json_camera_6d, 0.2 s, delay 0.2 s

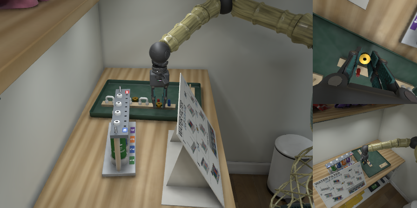R 12 -7 1449, -1 89 46, -100 2 -5, 27. Base. Camera 1557, 0 -88 -48
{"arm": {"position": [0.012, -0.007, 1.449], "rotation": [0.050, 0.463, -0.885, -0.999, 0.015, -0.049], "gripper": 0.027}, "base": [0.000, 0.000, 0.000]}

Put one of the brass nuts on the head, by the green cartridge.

{"arm": {"position": [-0.003, -0.046, 1.376], "rotation": [0.051, 0.465, -0.884, -0.999, 0.017, -0.049], "gripper": 0.000}, "base": [0.000, 0.000, 0.000]}
